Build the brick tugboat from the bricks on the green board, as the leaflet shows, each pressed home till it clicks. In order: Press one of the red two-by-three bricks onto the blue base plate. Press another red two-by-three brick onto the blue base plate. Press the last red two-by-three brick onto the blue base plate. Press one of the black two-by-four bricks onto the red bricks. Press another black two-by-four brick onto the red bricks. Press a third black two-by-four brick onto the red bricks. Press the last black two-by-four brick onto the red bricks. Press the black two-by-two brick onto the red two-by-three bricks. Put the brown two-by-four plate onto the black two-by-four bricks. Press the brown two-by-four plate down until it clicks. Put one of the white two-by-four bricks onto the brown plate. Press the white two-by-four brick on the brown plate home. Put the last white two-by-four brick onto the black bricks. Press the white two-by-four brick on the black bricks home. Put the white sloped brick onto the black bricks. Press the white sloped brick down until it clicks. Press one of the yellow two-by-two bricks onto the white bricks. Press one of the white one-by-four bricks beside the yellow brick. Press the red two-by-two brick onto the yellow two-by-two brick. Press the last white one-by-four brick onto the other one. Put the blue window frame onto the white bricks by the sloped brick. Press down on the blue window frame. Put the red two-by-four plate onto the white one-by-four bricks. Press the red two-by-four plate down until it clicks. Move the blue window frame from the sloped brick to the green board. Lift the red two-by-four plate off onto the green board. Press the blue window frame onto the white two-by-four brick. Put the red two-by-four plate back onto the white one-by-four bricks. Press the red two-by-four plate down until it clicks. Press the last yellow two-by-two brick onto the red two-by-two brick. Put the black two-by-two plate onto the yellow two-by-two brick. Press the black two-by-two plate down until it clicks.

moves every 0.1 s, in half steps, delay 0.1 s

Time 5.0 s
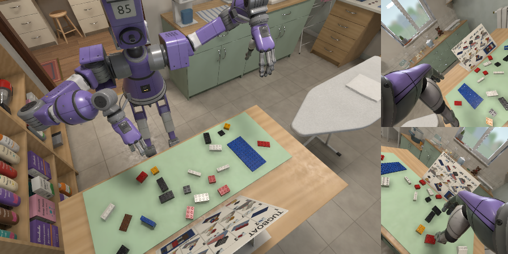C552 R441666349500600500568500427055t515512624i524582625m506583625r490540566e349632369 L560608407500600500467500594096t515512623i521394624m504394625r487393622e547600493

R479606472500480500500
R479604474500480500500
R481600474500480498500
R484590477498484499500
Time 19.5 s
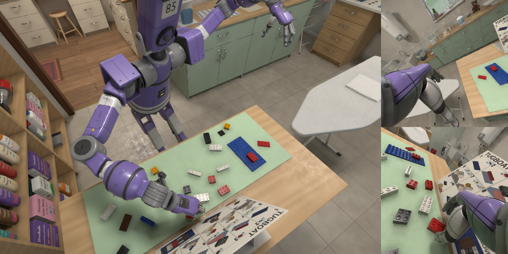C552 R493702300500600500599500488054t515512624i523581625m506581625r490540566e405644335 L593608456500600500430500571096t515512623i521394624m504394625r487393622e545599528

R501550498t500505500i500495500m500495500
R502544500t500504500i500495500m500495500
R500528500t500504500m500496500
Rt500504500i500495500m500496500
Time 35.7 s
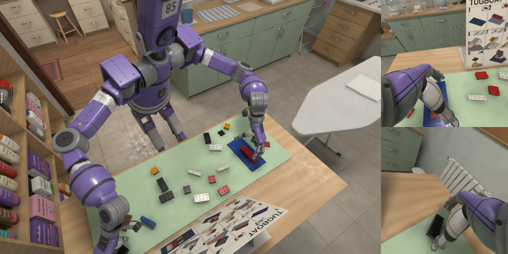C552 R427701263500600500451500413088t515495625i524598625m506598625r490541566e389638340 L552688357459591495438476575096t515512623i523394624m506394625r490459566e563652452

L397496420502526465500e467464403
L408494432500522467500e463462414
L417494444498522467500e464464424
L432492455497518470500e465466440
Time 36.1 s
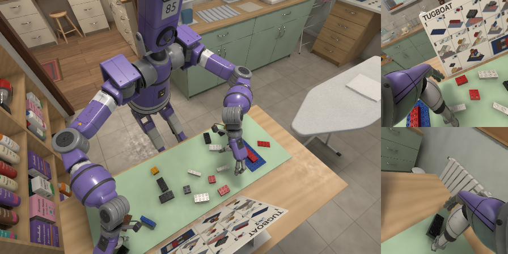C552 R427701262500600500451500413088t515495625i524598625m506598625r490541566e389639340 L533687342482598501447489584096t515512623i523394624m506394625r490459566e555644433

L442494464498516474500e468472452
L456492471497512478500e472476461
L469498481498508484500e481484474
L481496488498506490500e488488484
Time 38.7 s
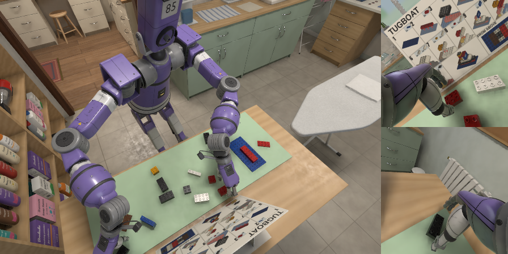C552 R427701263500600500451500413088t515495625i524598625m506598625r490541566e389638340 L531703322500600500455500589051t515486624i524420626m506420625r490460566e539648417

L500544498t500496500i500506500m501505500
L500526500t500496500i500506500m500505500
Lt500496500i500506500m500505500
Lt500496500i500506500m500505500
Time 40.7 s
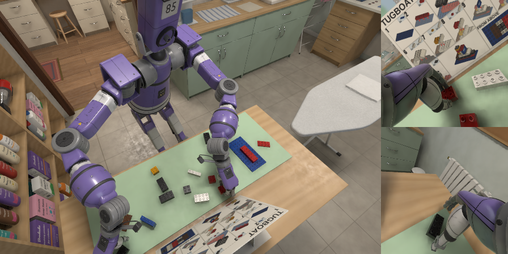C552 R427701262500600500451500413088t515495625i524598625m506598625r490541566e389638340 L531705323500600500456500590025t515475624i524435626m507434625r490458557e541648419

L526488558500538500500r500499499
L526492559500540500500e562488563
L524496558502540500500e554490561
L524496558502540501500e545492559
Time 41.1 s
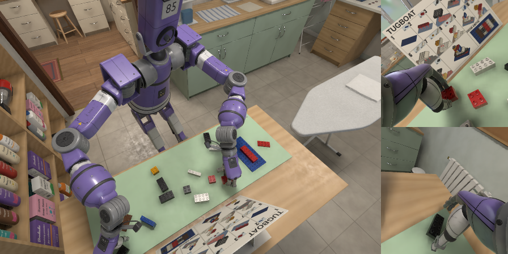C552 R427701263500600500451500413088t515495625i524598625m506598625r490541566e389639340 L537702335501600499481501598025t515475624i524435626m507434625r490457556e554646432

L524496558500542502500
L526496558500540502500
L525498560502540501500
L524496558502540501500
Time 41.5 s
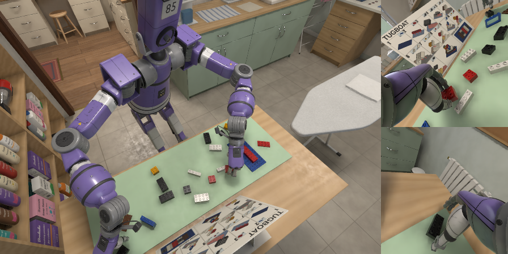C552 R427701263500600500451500413088t515495625i524598625m506598625r490541566e389639340 L541702346500600500509500600025t515475624i524435626m507434625r490457556e561646444

L525496560500542500500
L524496558500542500500
L526496559500540502500
L526496558502540501500
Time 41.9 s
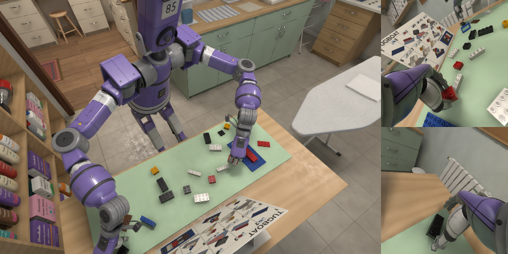C552 R427701263500600500451500413088t515495625i524598625m506598625r490541566e389638340 L546700358501600499537500593025t515475624i524435626m507434625r490457556e565646455

L526496558502540501500
L524496558502540500500
L524496558500540500500e508496527
L524496558500540500500
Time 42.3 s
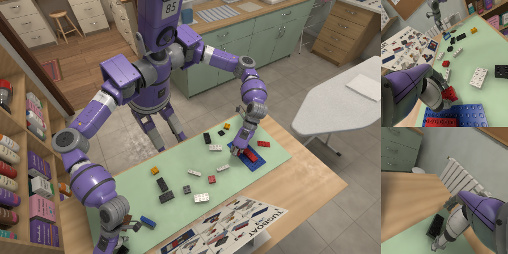C552 R427701262500600500451500413088t515495625i524598625m506598625r490541566e389639340 L551700370501600500562500579025t515475624i524435626m507434625r490457556e567647462

L526494556502538501500
L523498552502536501500
L518510539502528500500
L510524524502518500500
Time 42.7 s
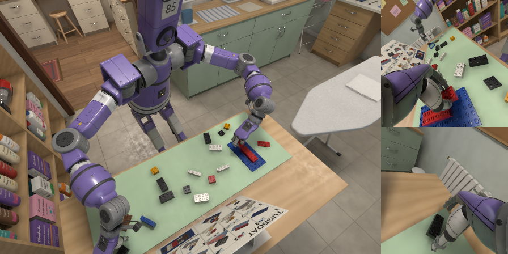C552 R427701263500600500451500413088t515495625i524598625m506598625r490541566e389639340 L556699381500600499580500560025t515475624i524435626m507434625r490457556e568647466

L505520511
hold
hold
hold
hold
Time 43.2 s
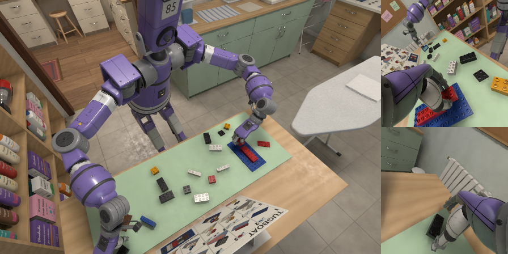C552 R427701263500600500451500413088t515495625i524598625m506598625r490541566e389639340 L557702383500600500583500556025t515475624i524435626m507434625r490457556e567648466

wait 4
L504506499
L506514499498498500500
L506522499
L504526499
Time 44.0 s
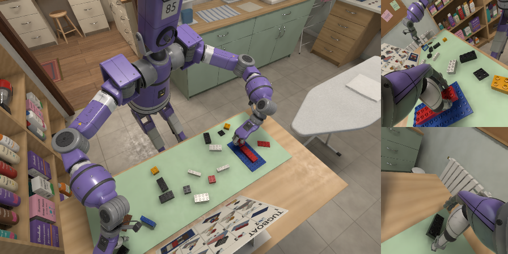C552 R427701262500600500451500413088t515495625i524598625m506598625r490541566e389639340 L558704383500600499583500556025t515475624i524435626m507434625r490457556e567649466

L504524499
L503516497
L501508498
L500504498t504469490r500499500
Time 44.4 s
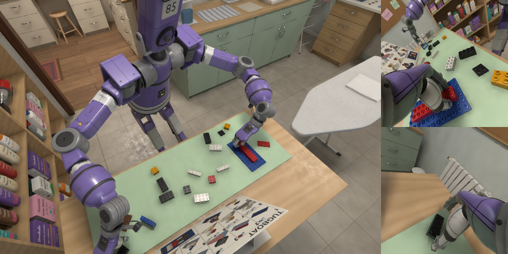C552 R427701263500600500451500413088t515495625i524598625m506598625r490541566e389639340 L558708383500600499582500557025t515476624i524435625m507434625r490457556e566651465

L495502497
L490502494
hold
L498502499
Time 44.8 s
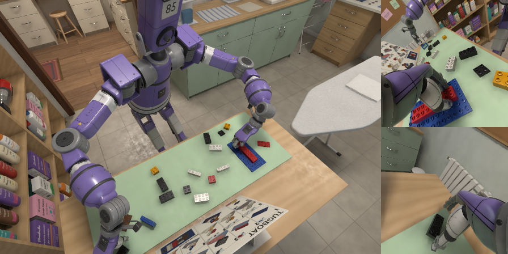C552 R427701262500600500451500413088t515495625i524598625m506598625r490541566e389639340 L557708382500600499583500556025t516476625i524435625m507435625r490456556e566651464

L502502501
L505504503
L505510503
L503518503
L503526503
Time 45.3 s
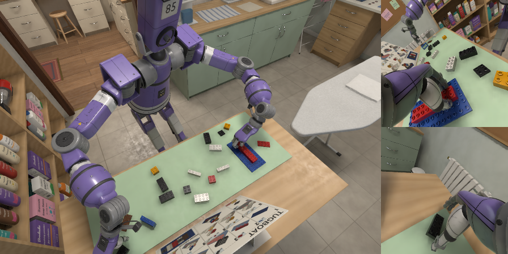C552 R426701263500600500451500413088t515495625i524598625m506598625r490541566e389638340 L557708382500600499583501556025t516475624i524435625m507434625r490456556e566651464

L503534503
L502532501
L503526503t502470489e499502496
L503516503
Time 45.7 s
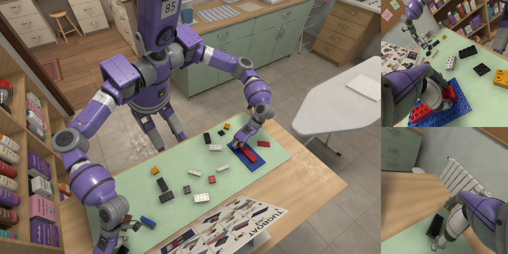C552 R426701263500600500451500413088t515495625i524598625m506598625r490541566e389638340 L557709382500600498582501557025t516476624i524436625m507435624r490456556e566652464

L503506503
L503504503502500500500
R502498500
hold
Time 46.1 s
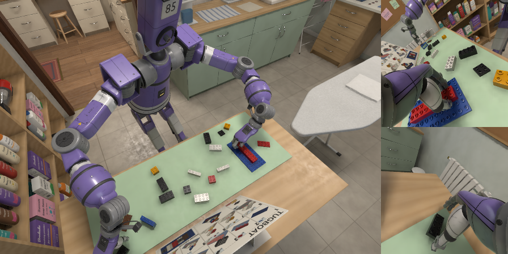C552 R427701262500600500451500413088t515495625i524598625m506598625r490541566e389638340 L558709382500600499583500556025t515476624i524436625m507435625r490456556e566651464

hold
hold
R500520498t500504500i500495500m500495500 L502504501t501484496i499508498m499507498
R497540497 Lt499500500i500501500m500501500
R497550497t500504500i500495500m500495500 L502502501t500501500i500499500m500499500
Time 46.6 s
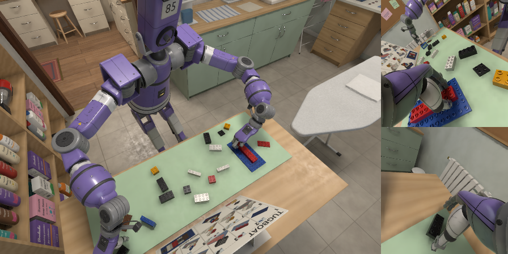C552 R426703262500600500451500413083t515497625i524595626m506596625r490541566e390640340 L558709382500600499583500556026t515476624i524435625m507434625r490456556e566651464

R500544498t500504500i500495500m500495500 Lt500501500i500498500m500498500
R502528500t499504500i500495500m500495500 L500500502t500501500i500498500m500498500
Rt499504500i500495500m500495500 L500494500t500502500i500498500m500498500
Rt500503500i500495500m500495500 L500474500t500507500i500491500m500492500r500502504
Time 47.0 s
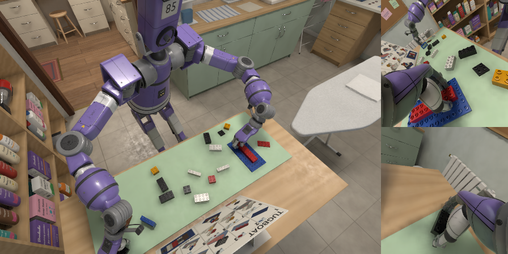C552 R426710262500600500451500413072t515502625i524589625m506589625r490541566e391642340 L558709383500600500583500556031t515479624i524433626m507432625r490456556e566651465

Rt500503500i500495500m500495500 L499454506500498500500t500511500i500486500m500487500r500503506
Rt500503500i500495500m500495500 L500440533500488500500t500514500i500482500m500483500r500503507
Rt500503500i500495500m500495500 L500438562500476500500t500516500i500482500m500482500r500501505
Rt500504500i500495500m500495500 L501442584500466500500t500516500i499484500m499483500r500500504
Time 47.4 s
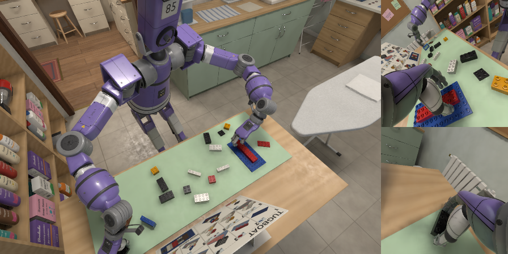C552 R426711262500600500451500413062t515505625i524583625m506583625r490541566e391642340 L558700387501600500579500561060t515491625i524416626m507416625r490460563e569646474

Rt500499500i500501500m500499500 L501450590500462502500i499489500e502462621
Rt500511500i500496500m500496499r500500499 L502452594500460502500
Rt501523498i499490499m500491498r500500497 L500452597500460502500m500498500
Rt502532496i499485498m500486497 L499454593500462502500
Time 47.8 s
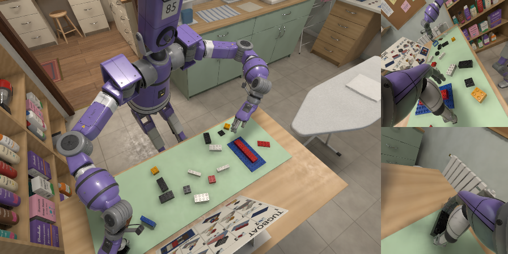C552 R426711262500600500451500413060t515507625i524581626m506581625r490541565e391642340 L558689405501600500560500580088t515505625i523402626m506402625r490460566e567638499

Ri499485498r500500497 L500460586500466502500
Rt502531495i499482497m499483496r500500497 L501478566500474502500
L502496543500482502500
Ri498483497r500500497 L501506520
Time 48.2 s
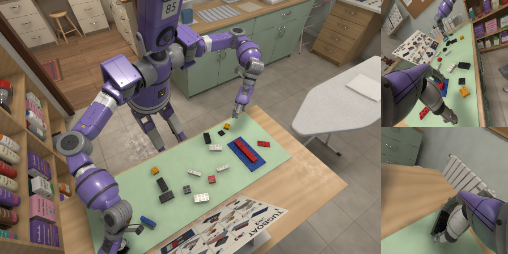C552 R426710262500600500451500413057t515508625i524580625m506581625r490541561e391642340 L558682421500600499541500591088t515505625i523402626m506402625r490460566e561633516

hold
Rt502532495r500501497
hold
R500496500
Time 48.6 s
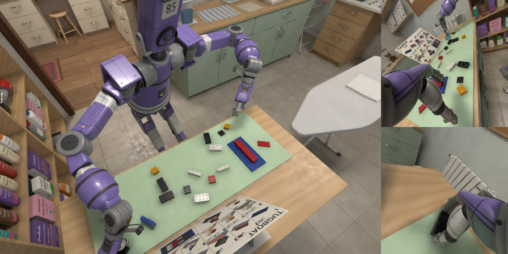C552 R426710262500600500451500413057t515508625i523580625m506580625r490541558e391642340 L558683422500600500539500592088t515505625i523402626m506402625r490460566e560633516

R500476500r500501498
R502454501500498500500
R520440514500490500500
R544444529500478500500
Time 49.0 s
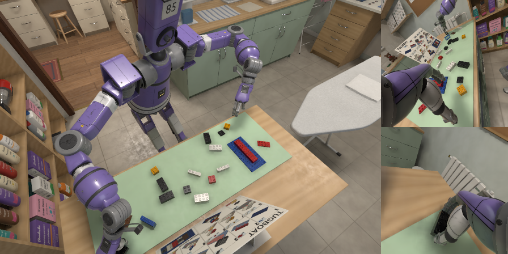C552 R427704262500600500452500412057t515508625i523580625m506580625r490542556e389640340 L558683422500600500539500592088t515505625i523402626m506402625r490460566e560633516

R564462542500468500500e485480506
R573484548502462501500
R578496551502460500500
R576500552502460500500
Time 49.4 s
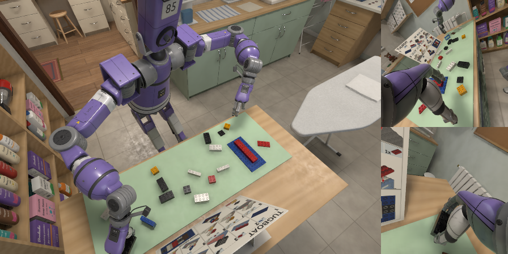C552 R442698272500600500477500403057t515508625i523580625m506580625r490542556e387637341 L558683422500600500539500592088t515505625i523402626m506402625r490460566e560633516

R577498554500460500500
R576496552500460500500
R576496552500462500500
R578498551502460500500
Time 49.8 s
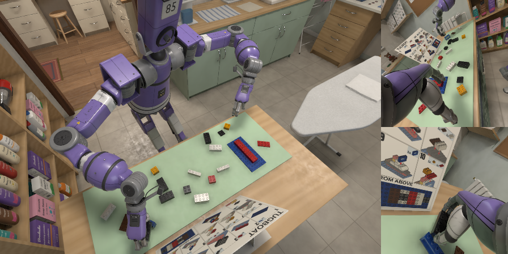C552 R455697282499600500501500400057t515508625i523580625m506580625r490542556e388638340 L558683422500600500539500592088t515505625i523402626m506402625r490460566e560633516

R578498551502460500500
R576498552502460500500e519502491
R576496552500460498500e526498488
R578496551500460498500e526506490
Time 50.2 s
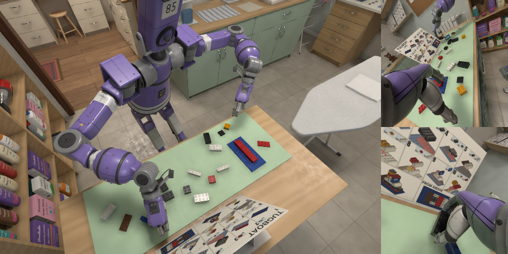C552 R471697292499600500529500404057t515508625i523580625m506580625r490542556e393639339 L558683422500600500539500592088t515505625i523402626m506402625r490460566e560633516

R578498551500460500500e532510488
R578496553502460500500
R576496552502462500500
R578496553500460500500
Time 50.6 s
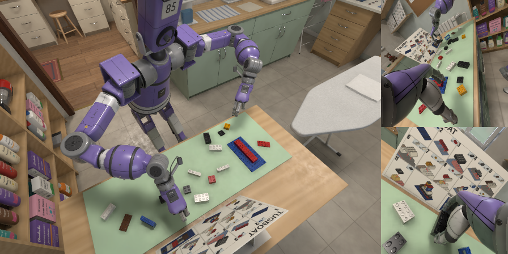C552 R487696303500600500555500416057t515508625i523580625m506580625r490542556e400641336 L558683422500600500539500592088t515505625i523402626m506402625r490460566e560633516

R576496552500460500500t501532495i499484498r500501500
R578496553500460498500
R578496551501460498500e551504490
R576498550500460500500e555502491
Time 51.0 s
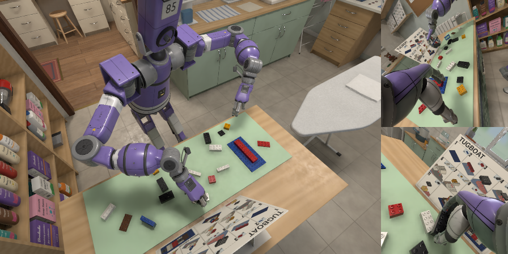C552 R503695314500600500576500435057t515508625i524580625m506580625r490543556e410643334 L558683422500600500539500592088t515505625i523402626m506402625r490460566e560633516

R578496553500460500500e560502492
R576496552500462500500
R576498552502460500500
R578496551500460500500
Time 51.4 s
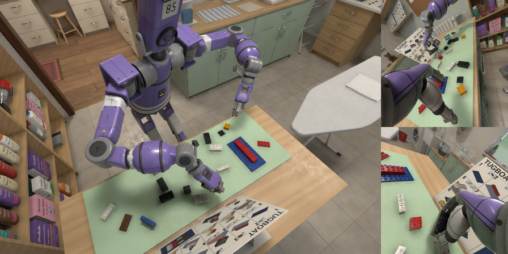C552 R518695324499600500591501459057t515508625i524580625m506580625r490543556e423644333 L558683422500600500539500592088t515505625i523402626m506402625r490460566e560633516

R578496553500460498500
R577496554500460498500
R576498552502460500500
R578496551500460500500e580496516
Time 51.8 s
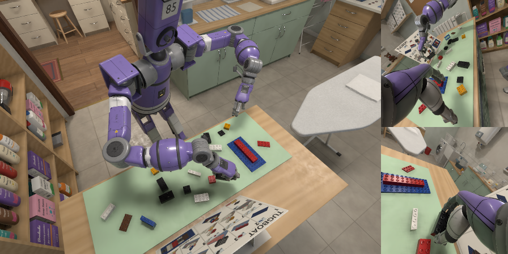C552 R534694335500600500599500486057t514508625i524580625m506580625r490543556e438645334 L558683422500600500539500592088t515505625i523402626m506402625r490460566e560633516

R578496551500462500500e583496521
R576496552500462498500e580498526
R574498552500460498500
R574496550500460498500
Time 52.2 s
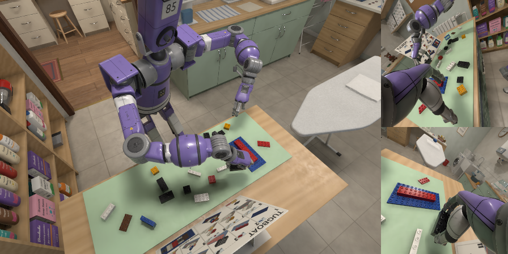C552 R550693346500600500599500515057t514508625i524580625m506580625r490543556e455645340 L558683422500600500539500592088t515505625i523402626m506402625r490460566e560633516

R576496552500460500500
R578498551500462500500
R571510549500464500500
R561524541500468498500
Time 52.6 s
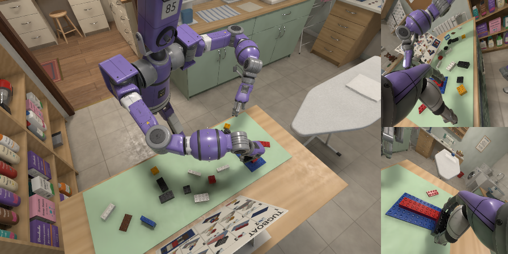C552 R566693357499600501591500541057t514508625i524580625m506580625r490543556e475645353 L558683422500600500539500592088t515505625i523402626m506402625r490460566e560633516

R539538528500480498500
R517544510498492499500
R501530498
R500514498
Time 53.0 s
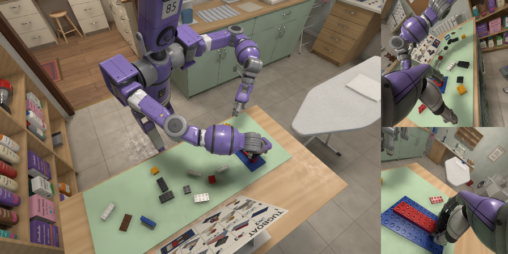C552 R573700361500600500585500552057t514508625i524580625m506580625r490543556e482647361 L558683422500600500539500592088t515505625i523402626m506402625r490460566e560633516

hold
hold
hold
hold
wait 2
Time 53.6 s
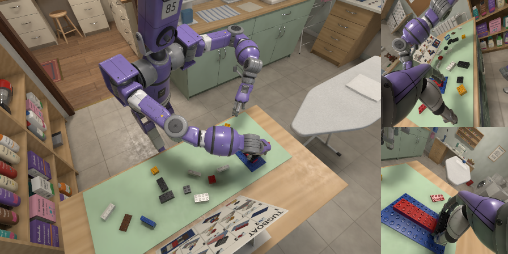C552 R573701361500600500585500552057t514508625i524580625m506580625r490543556e482647361 L558683422500600500539500592088t515505625i523402626m506402625r490460566e560633516

hold
R497504497
R495510495
R495512497500502500500
R498510500
R499506502
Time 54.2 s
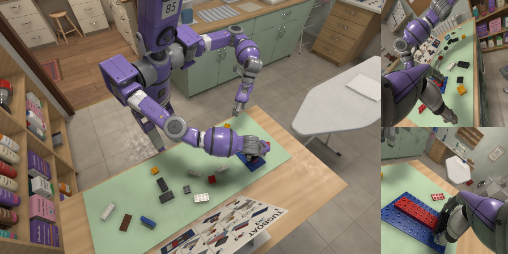C552 R572703361500600500586500551057t514508625i524580625m506580625r490543556e481648361 L558683422500600500539500592088t515505625i523402626m506402625r490460566e560633516

R500504502
R505502503
R507502504
R507500503
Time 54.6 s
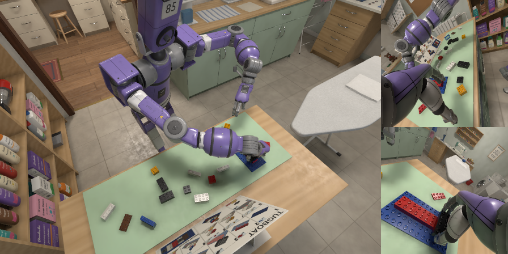C552 R573703361500600500586500551057t514508625i524580625m506580625r490543556e482648362 L558683422500600500539500592088t515505625i523402626m506402625r490460566e560633516

R501500498
R497500495
R493500496
hold
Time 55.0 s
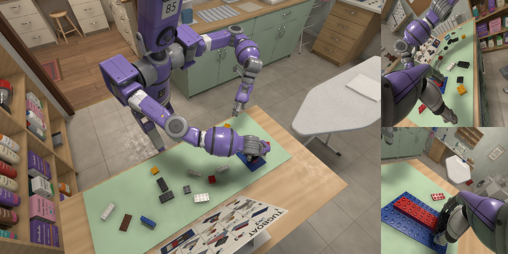C552 R573703361500600500586500551057t514508625i524580625m506580625r490543556e482649361 L558683422500600500539500592088t515505625i523402626m506402625r490460566e560633516

R500502502
R503508503
R502512501
R500518500
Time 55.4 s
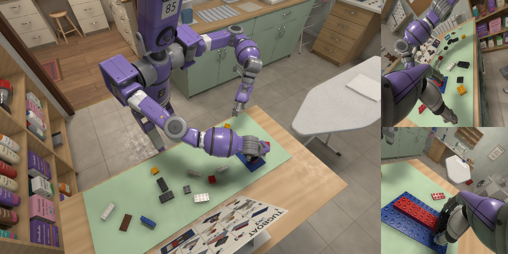C552 R573704361500600500586500551057t514507625i524580625m506580625r490543556e482649362 L558683422500600500539500592088t515505625i523402626m506402625r490460566e560633516

R500524500
R500522500
Rt503533495m500486497
R498510499
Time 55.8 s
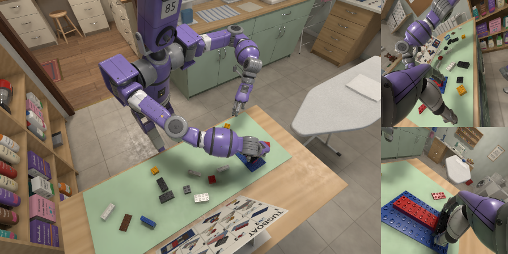C552 R573705361501600500586500551057t514507624i524579625m506579625r490543556e483649362 L558683422500600500539500592088t515505625i523402626m506402625r490460566e560633516

R498504499
R500502498
hold
hold
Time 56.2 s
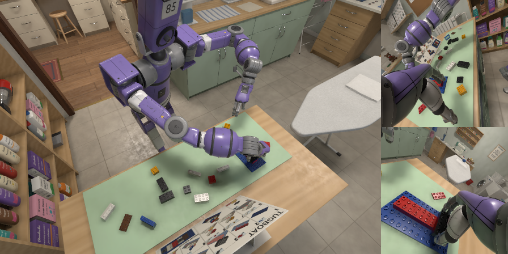C552 R573704361500600500586500551057t514507625i524579625m506580625r490543556e482649362 L558683422500600500539500592088t515505625i523402626m506402625r490460566e560633516

R498504500
hold
hold
R500502500t502525497i499488498m500489497
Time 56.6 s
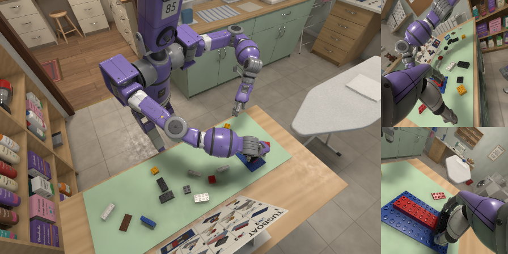C552 R573704361500600500586500551057t514507625i524580625m506580625r490543556e482649362 L558683422500600500539500592088t515505625i523402626m506402625r490460566e560633516

Rt501509500i500496500m500496500
R500500500t500499500i500501500m500501500
Rt500499500i500501500m500501500
R500498500t500499500i500502500m500502500
R500494498t500498500i500502500m500502500
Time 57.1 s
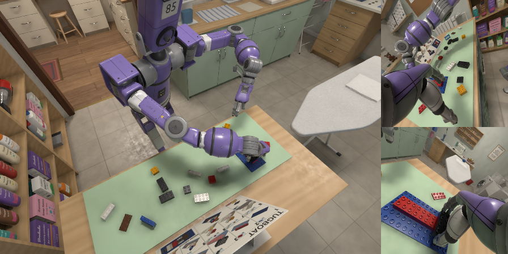C552 R573704361500600500586500551062t514504624i524582625m507582625r490543556e482649362 L558683422500600500539500592088t515505625i523402626m506402625r490460566e560633516

R498476499t500495500i500507500m500507500r500499502
R493458496t500491500i500513500m500513500r500499505e488478476
R466456486t500490500i500513500m500514500r500497506e457484449
R431472471t501495500i500509500r500498507e425498427
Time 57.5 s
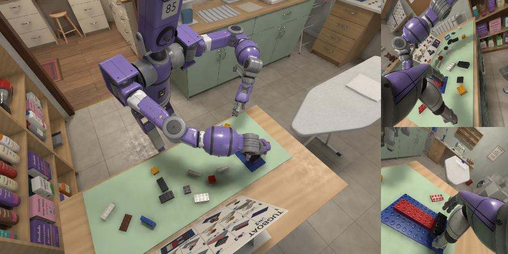C552 R570698360500600499586500551084t514495625i524594626m507595625r490542560e479646357 L558683422500600500539501592088t515505625i523402626m506402625r490460566e560633516

R406488461502502501500t501500500e401510421
R400500458502504501500r500500503e397512432
R398506459e396512443
R397506457500502500500r500500501e396508451
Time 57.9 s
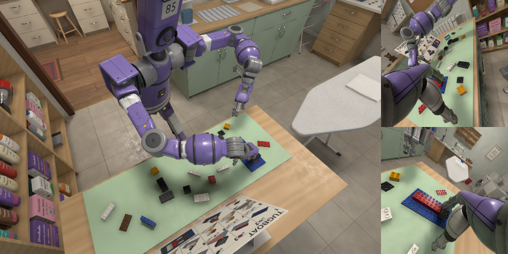C552 R551696352500600500587500550088t515495625i524598626m507598625r490540565e458648342 L558683422500600500539501592088t515505625i523402626m506402625r490460566e560633516

R395508457
R397506457502502501500
R397506457502502501500
R397506457500502502500
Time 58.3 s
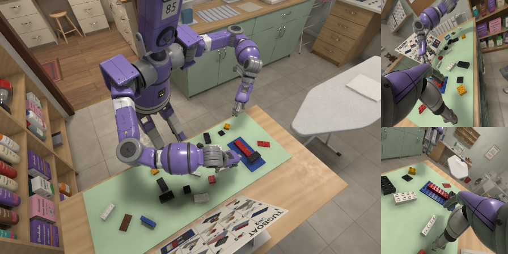C552 R530697343500600500588500548088t515495625i524598626m507598625r490540566e437649335 L558683422500600500539501592088t515505625i523402626m506402625r490460566e560633516

R397506457500504502500
R397504457e404488494
R398506459e407484499
R402506458500502500500
